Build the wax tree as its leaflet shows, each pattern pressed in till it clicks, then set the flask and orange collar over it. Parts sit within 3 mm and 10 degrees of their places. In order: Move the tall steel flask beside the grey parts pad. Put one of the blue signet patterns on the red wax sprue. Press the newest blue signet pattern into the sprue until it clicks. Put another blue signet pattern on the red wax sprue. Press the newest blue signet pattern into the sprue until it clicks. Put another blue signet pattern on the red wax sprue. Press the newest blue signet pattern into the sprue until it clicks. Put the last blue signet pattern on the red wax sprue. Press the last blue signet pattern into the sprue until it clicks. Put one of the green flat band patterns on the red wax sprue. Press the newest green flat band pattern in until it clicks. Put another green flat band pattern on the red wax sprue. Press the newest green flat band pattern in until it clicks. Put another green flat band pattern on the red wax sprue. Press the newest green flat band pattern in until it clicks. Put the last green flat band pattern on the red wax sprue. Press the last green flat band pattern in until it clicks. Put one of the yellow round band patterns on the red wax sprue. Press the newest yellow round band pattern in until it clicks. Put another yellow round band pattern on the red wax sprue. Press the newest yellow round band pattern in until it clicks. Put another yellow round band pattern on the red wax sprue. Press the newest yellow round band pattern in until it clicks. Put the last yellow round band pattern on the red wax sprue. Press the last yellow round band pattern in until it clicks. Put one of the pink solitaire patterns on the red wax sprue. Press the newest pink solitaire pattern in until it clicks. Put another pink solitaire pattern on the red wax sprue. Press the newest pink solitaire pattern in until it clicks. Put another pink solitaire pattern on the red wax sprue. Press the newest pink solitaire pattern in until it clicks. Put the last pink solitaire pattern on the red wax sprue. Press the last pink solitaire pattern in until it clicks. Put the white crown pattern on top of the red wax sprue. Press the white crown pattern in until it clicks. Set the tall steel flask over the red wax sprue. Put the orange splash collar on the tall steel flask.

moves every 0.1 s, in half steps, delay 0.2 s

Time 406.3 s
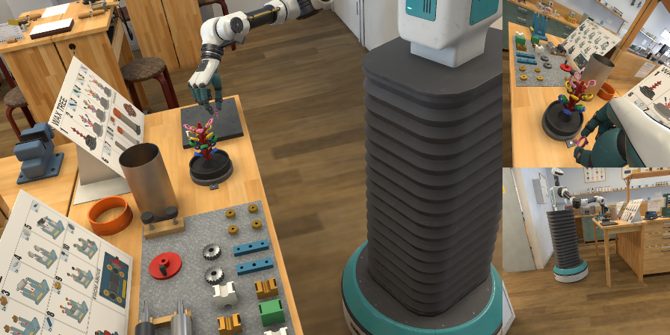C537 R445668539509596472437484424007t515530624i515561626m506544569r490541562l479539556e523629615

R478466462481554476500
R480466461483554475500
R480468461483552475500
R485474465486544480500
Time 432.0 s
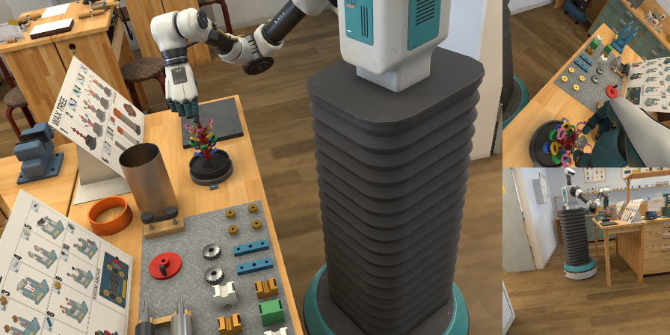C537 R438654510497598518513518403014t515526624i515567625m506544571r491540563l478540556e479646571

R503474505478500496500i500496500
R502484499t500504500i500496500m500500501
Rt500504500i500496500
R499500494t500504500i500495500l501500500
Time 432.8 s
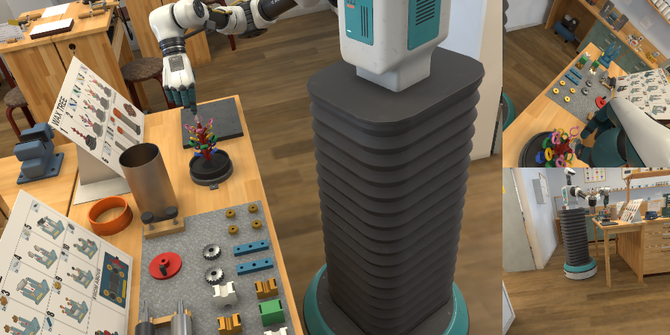C537 R438649510500600501515501401001t515535624i516558626m506543574r490540566l479539559e478628591

R501508497t499504500i500495500
R501510497t500504500
R501514497500500500500t501505499i501495499r500500499
R500516500t501510497i502491497m500500497r500500497l500500498
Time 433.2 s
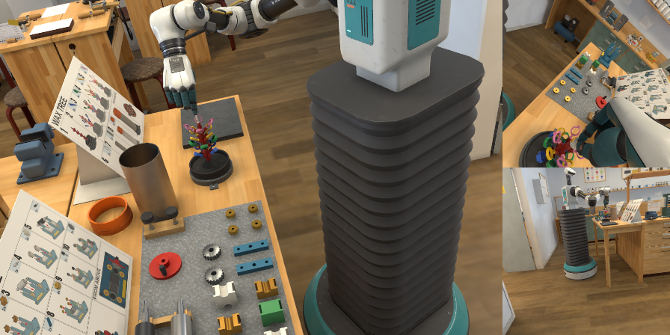C537 R438650510500600500514500401000t515539625i516553626m506543574r490540566l479539559e479628591

R500518500t501513495i502488495
R500520500t502514495m500500497r500500497l501500497
Rm500500497r500500497
Rm500500497l501501498
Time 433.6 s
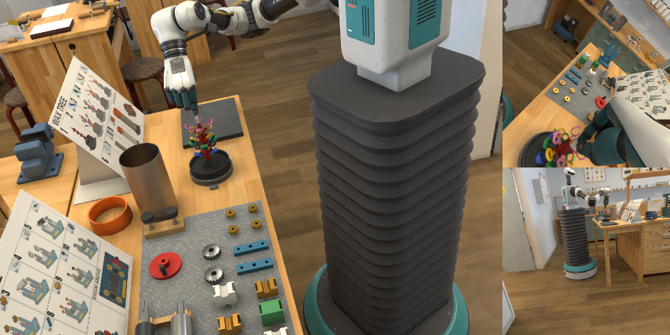C537 R438650510499600499514500401000t515540625i517550625m506543572r490540564l479539558e479628592

Rm500500497r500500497l500500498
hold
R500510500t503523490i504479490m500500497r500501497l500500498
R500496500t505536482i507467481
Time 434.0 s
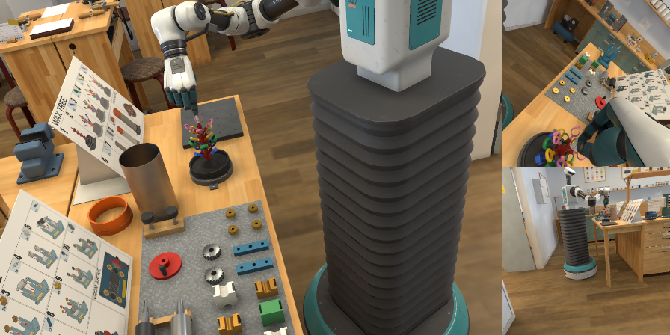C537 R438650510499600499514500401000t514540625i517550625m506543569r490540561l479540555e479628592

R500482500t504530485i505473485r500501499
R501472497t503504497i501497498m500500503r500500502l501500502
R494466487500506500500t503474501i498528501m500500506r500499504l500499503
R478468473500516500500t503464501i498534501m500500506
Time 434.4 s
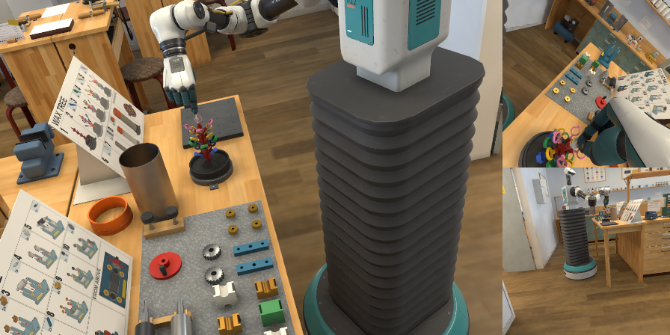C537 R438649511500600500514500401000t512543624i517549625m506543566r490541559l479540553e478626592

R457476454500528500500i498534500m500500505
R439488441500538500500m500500502r500500502l501500502
R430496432501544502500m500500502r500500502
R427502429501548502500r500500502
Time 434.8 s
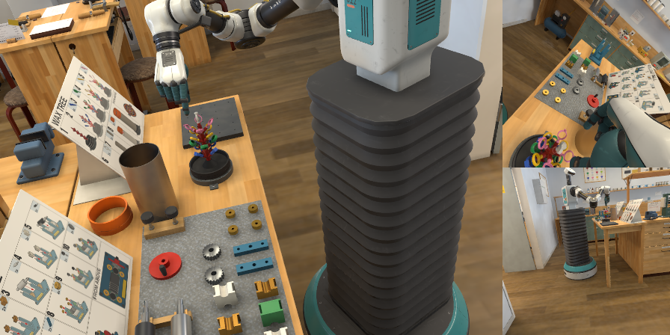C537 R433644506500600500504500400036t515512625i515581626m506543572r490540562l478539556e475635581

R428502428501548502500r500500502l500500502
R429502430503548501500
R434502435503546501500
R438504439501544502500
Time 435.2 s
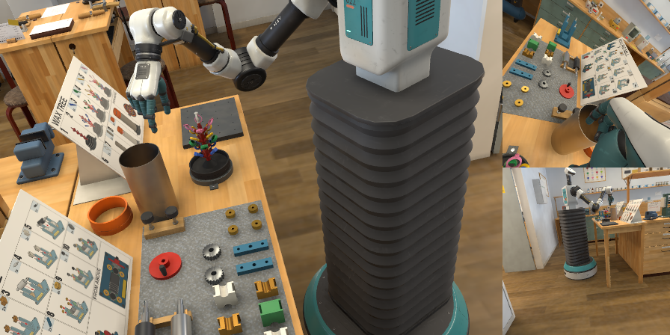C537 R418644492500600499472499404045t516506625i515588625m506543574r490540565l479539558e473648547

R451508451502534504500
R471514465502522504500
R487514479502514504500
hold
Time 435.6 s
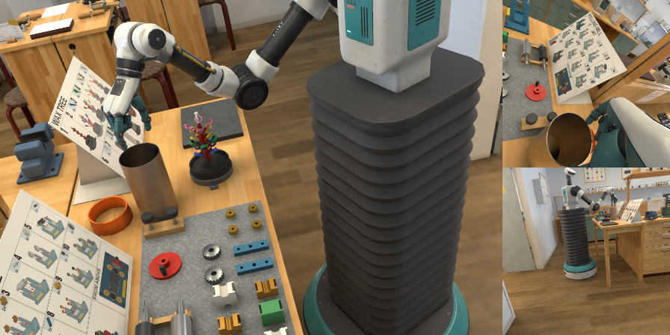C537 R405645480501600500445500416045t516506625i515588625m506543574r490540566l479539559e473647523

R500500500
hold
hold
hold
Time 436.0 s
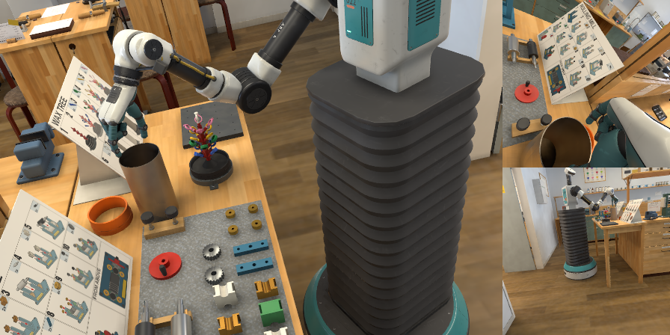C537 R403647477500600500440500420045t516506625i515588625m506543574r490540566l479539559e474647519

Rt499496500i500506499m500501504r500500501
Rt499482498i502520495m498510522r499501513l500500502
Rt499470492i504528491m497542539r497521540l499505527
Rt500466484i505531485m496573531r495561546l495536545
Rt500475484i504521488m497568512r497587523l492578527
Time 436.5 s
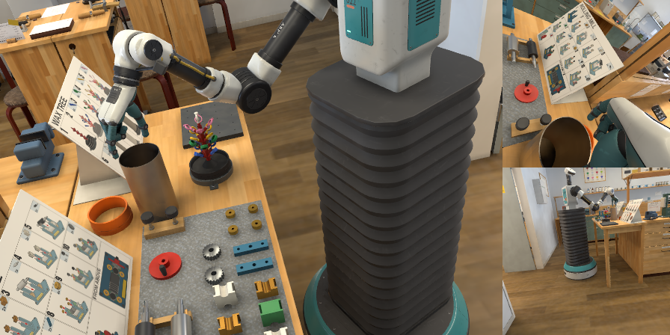C537 R403648477500600500440500420077t515489623i517606621m504555599r489541583l478537567e474647519

Rt499487489i502513491m502540497r500563501l491580496
Rt500493494m502521493r502528492
Rt501498498r501512493
R504498498t501503503i500496504m501499503r500500502l502494506
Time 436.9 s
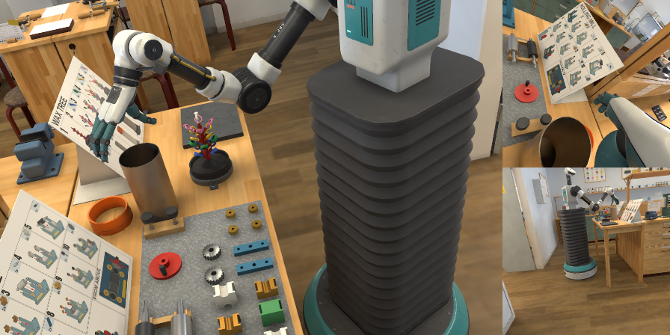C537 R403648477500600501440500420096t514465608i521628608m503622612r487622609l470617592e474647519

R509506496t500511509i500488510m500488510r500491508l502489511
R516518492t500512509i500488509l502490509
R519530493498500501500t500512507i500489508m500492505
R515536495t500507504m500495503r500496503
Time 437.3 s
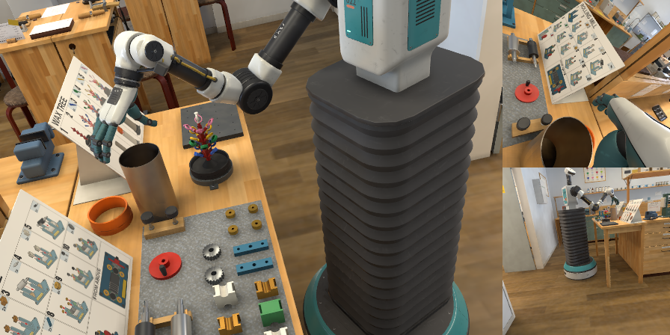C537 R404649477500600500440500420096t515470613i521622614m504621616r487621613l471614595e475647519

R512534496t500504502r500497502
R507526496t500500501i500497501m500499501
R505516497t500507502i500491503m500494502
R504508498t500498499i501495503m500495503r500495503l500496503
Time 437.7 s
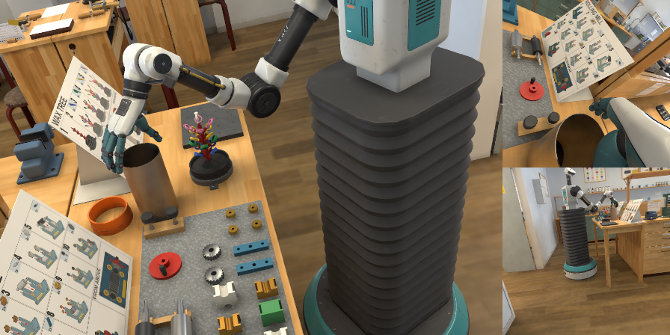C537 R406657476500600500440500420096t515480619i521613620m504614621r487614617l472611597e480652520

Rt500509504i500492504m500489504r500489504l500490507
Rt500508504i500492503m500490503r500489504l500490507
Rt500510504i500490502m500490501r500490502l501491505
Rt500508502i500496501m500489500r500488501l501493504
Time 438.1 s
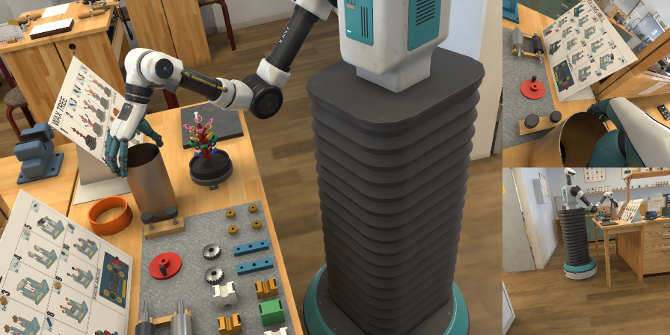C537 R406659476500600500440499420096t515484621i521605624m504606624r487607620l472605602e481653520

Rt500510502i500491502m500496501r500494500l500496502
Rt501527503i499483503m500493501r500497500
Rt501542501i499475503m500488501r500495500
hold
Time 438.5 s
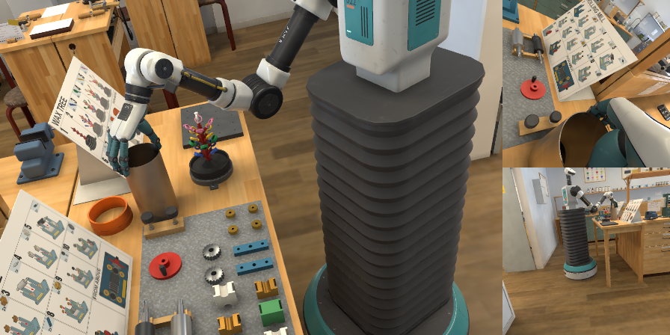C537 R406658475500600500440499420096t515489623i521600625m504600625r487596622l472596607e481653520

Rt501546501i499468499m500480499r501493501l500495502
hold
R501494497502500499500
R502492499t500548501i499471500m501482499r501495500
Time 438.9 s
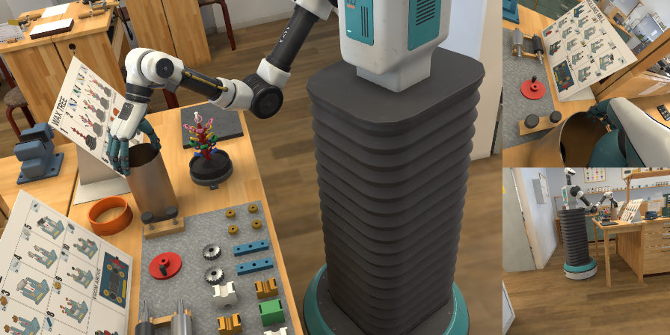C537 R406658476499600499440499420093t516491623i521598625m504600625r487596622l472592608e481653520

R504480498
R503468501
R503456510
R503450528
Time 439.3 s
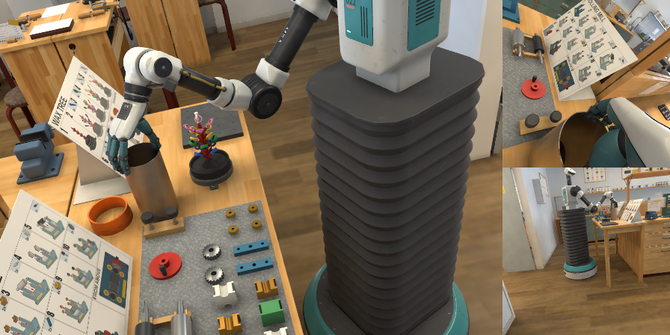C537 R406656476500600500440500420094t516490624i522598625m504600625r487595622l472590609e480652519

R501462560
R495480592
R485484613r501493501
R474472618500498500500
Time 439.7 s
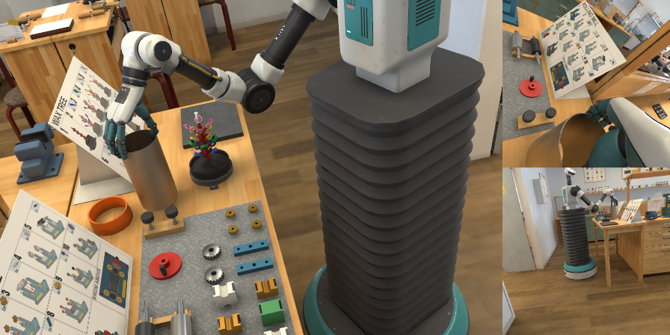C537 R405651487500600500440500420093t516491624i522598625m504600625r487596622l472590609e476651532

R469454612500496500500
R468442606500494500500
R471426595500492500500t499547501r502494500
R477414588500488500500
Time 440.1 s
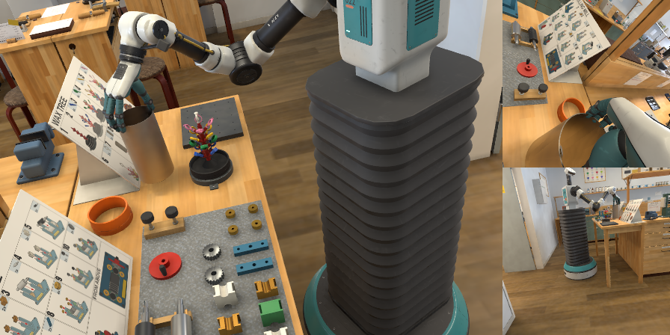C537 R400645508500600500442500419093t516491624i522598625m504600625r487596622l472590609e471645555

R493398575500482500500
R510390564500476500500
R538386544500470500500
R561390528500464500500
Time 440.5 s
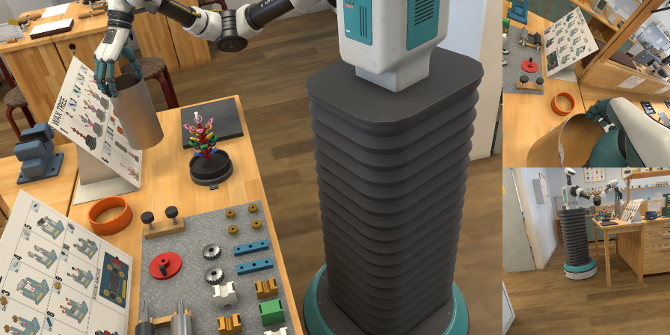C537 R396628525500600500451500413093t515491624i522598625m504600625r487596622l472590609e465627574

R585402509500460500500
R600418495500456500500
R612440478500456500500
R615456465499456498500
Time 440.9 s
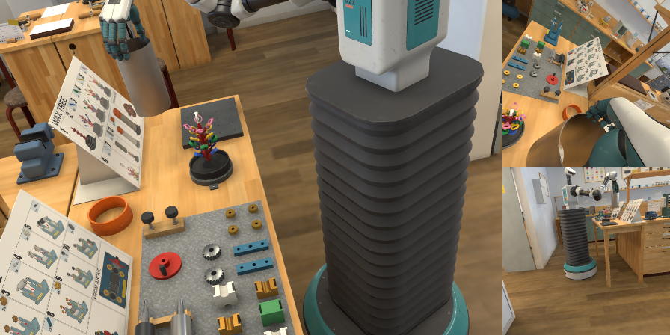C537 R409608530499600500475500403093t515491624i522598625m504600625r488596622l472590609e464613584

R611476449499458498500
R601490438499464498500t501546501i497472500r501493501
R573502432499476498500
R545506433499488498500
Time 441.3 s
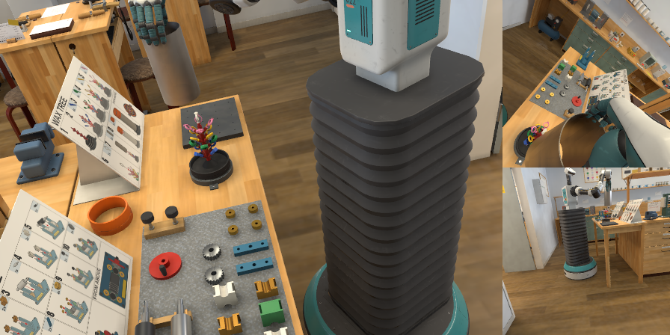C537 R431601523499600500506500400093t515491624i522598625m504600625r487596622l472590609e467606590

R521510447499496498500
R510508466
R506502486
hold
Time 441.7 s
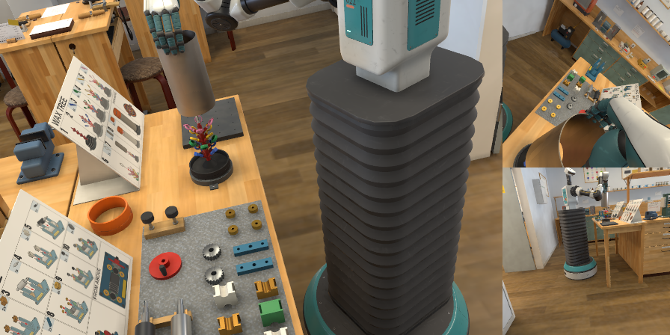C537 R439604511500600500514500401093t516491624i521598625m504599625r487596622l472590609e462614579

R504494500t499546501r502494500
hold
hold
R504502496500500504500
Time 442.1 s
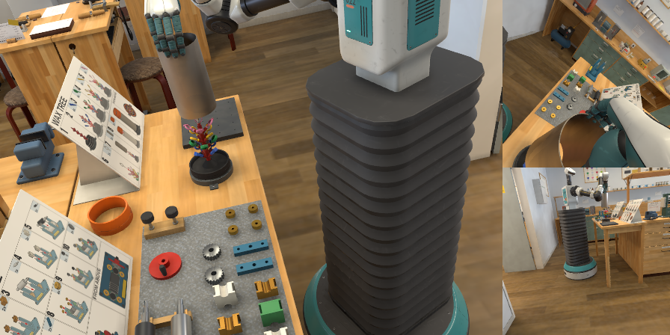C537 R440605511500600500514500401093t515491624i521598625m504599625r487596622l472590609e462615579

R509510496498500510500
R508518498
R506524499
R504542498t498545501i498471500r502493501
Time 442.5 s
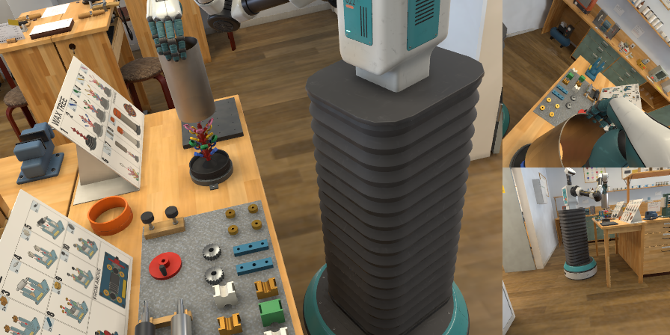C537 R440607510496600499514500401093t515491624i521598625m504599625r487596622l472590609e463615582

R503560496
R503570496
R504574498
R504574498t499545502r502494500
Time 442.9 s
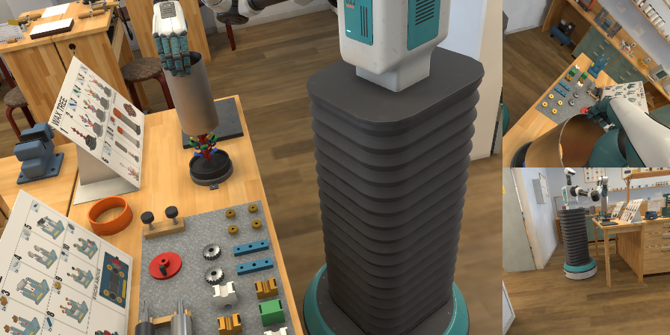C537 R440619510496600499514500401093t515490624i521598625m504599625r487596622l472590609e469614589

R504572498
R503564496
R500554496
R500540496
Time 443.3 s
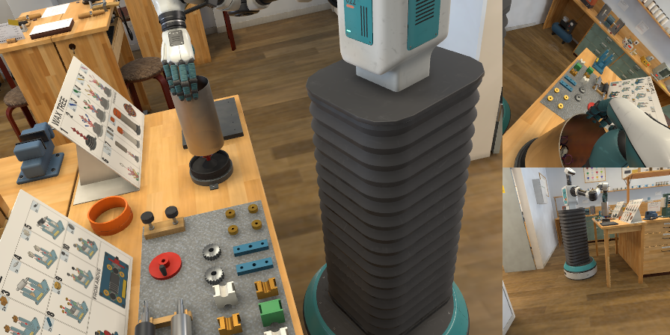C537 R441635511496600499514500401093t514490624i521597625m504599625r488596622l472590609e476613597

R503526496
R503510496
R503498496
hold
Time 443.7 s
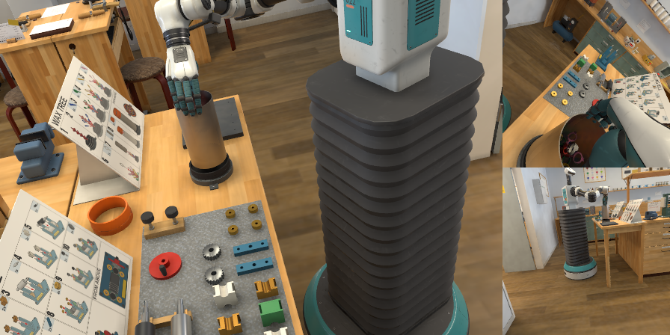C537 R440644510496600499514500401093t514490624i521597625m504599625r488596622l472590609e478617598

hold
R501494497501498502500
R501496497502498504500
hold
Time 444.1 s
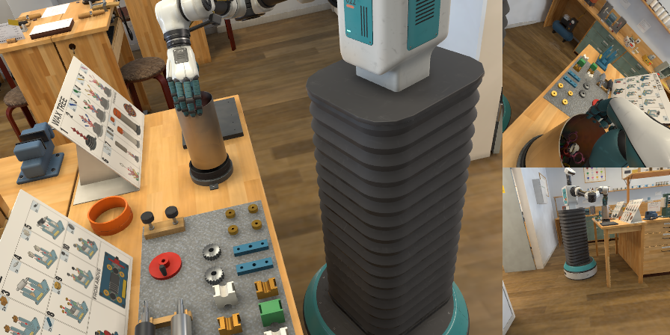C537 R440645510496600499514500401093t514490624i521597625m504599625r488596622l472590609e479617598

R503498496
R503500496
R503502496
R501504497
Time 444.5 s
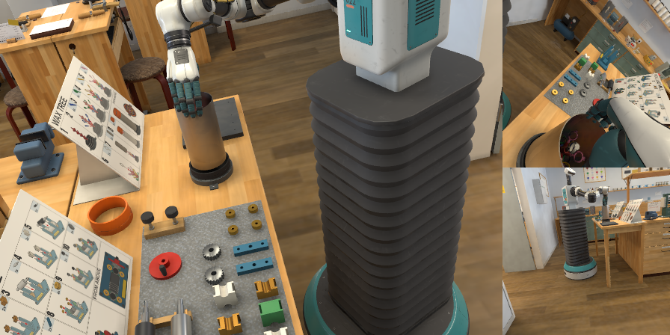C537 R440645510494600500515500401093t514490624i521597625m504599625r488596622l472590609e479618598

R501506497
R501508497t500544502m502482500r501493501
R503506496
hold
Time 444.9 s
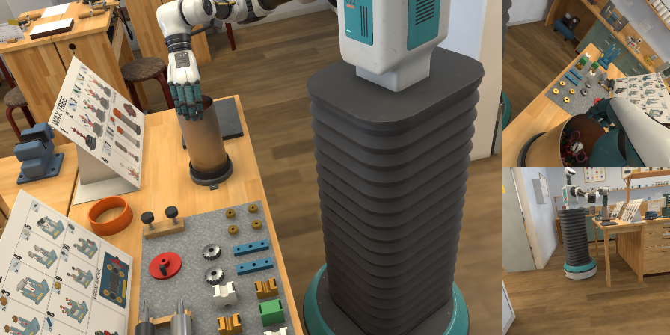C537 R440648511495600500515500401093t514490624i521597625m504599625r488596622l472590609e479619598

hold
hold
R501498497t499522504i499486501m501491500r501497500
Rt499500500i500500501m500499500r500500501l500501500
Rt500498499i500502500m500502500r500502500l500502499
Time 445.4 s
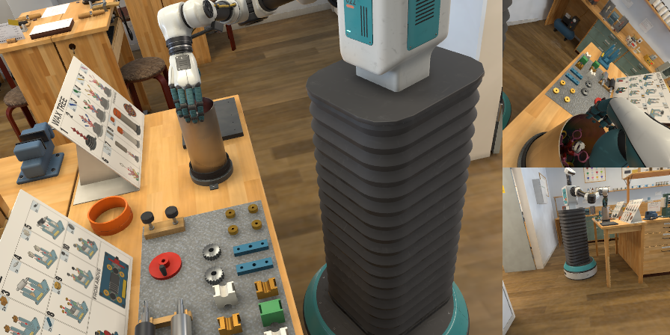C537 R440649510494600499515500401093t515490624i521597625m504599626r487595622l472590609e480620598

Rt500496498i500504500m500504500r500504500l500504499
Rt501492495i500511497m500513496r500515496l500513494
Rt500489493i500516494m500513495r500516495l500518490
Rt500495496i500510495m500509496
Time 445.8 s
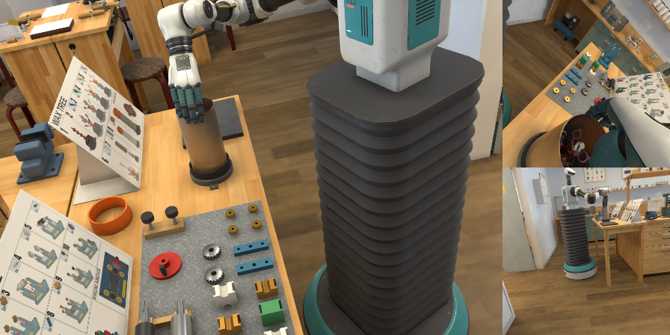C537 R440649510494600500515500401096t514486622i521601625m504603625r487599622l472594608e480621597

Rt500500501
R500492496t498503502
R498486496l499503498
R496476496t501498499i500502499m500502499r500503499l500504497
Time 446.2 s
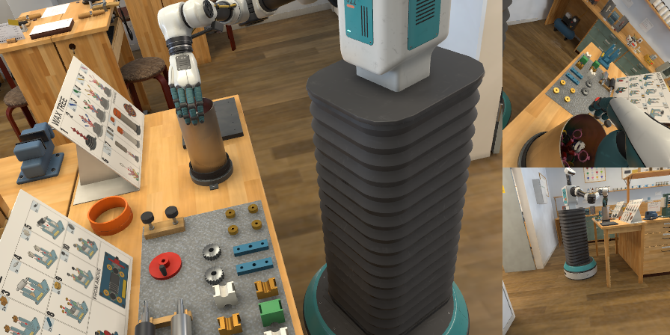C537 R440649511494600500515500401096t515479618i521613620m504614621r487613617l472609599e480621597

R494470496l500504497
R490454494500502500500r500502499
R483438493
R473430487497516499500
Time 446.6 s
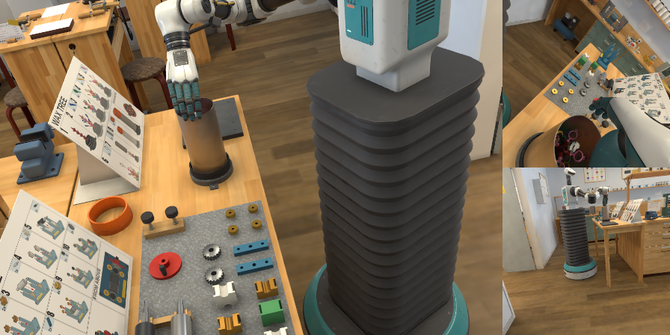C537 R439645510494600499515500401096t515479618i521615619m504615620r487616617l472612597e478620596

R462436479493540499500
R460450473489558496500
R462466472488564495500
R464482473486564494500
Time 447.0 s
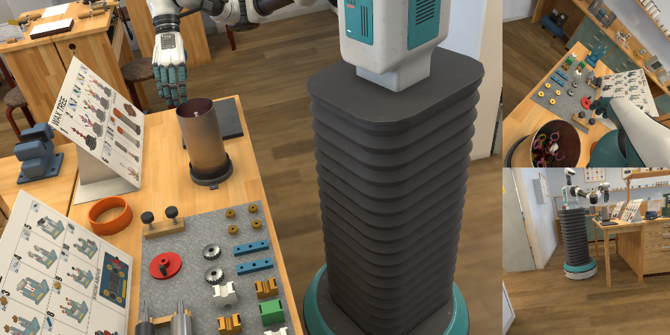C537 R433631507495600497496497400096t515478618i521615618m504616620r487616616l472613596e473623589

R466492472486564494500
R469498473485564492500
R469502473482564491500
R469506473482564491500
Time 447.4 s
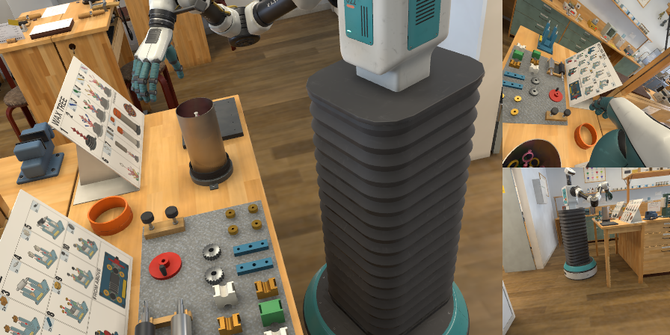C537 R426628503497599490456490411096t515478618i521615618m504616620r487616616l472613596e473631582

R469510473482564491500
R470514472481564489500
R470518472481564489500
R469522473481564489500
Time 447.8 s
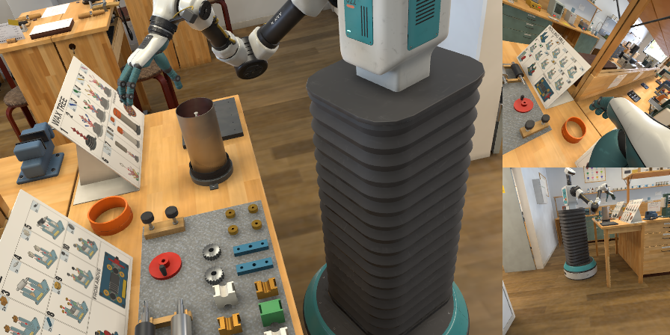C537 R419630497497597478421484441096t515478618i521615618m504616620r487616616l472613596e475647561

R466524472482564491500
R466528472482564491500
R465532470480562492500
R462536470479564495500
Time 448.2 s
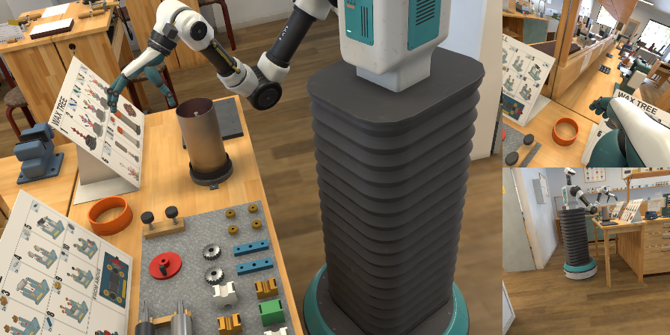C537 R411634491492593465402486486096t515478618i521615618m504616620r487616616l472613596e482656533

R459542471480564496500
R455550469480564496500
R450558467480564501500
R443568466482562504500
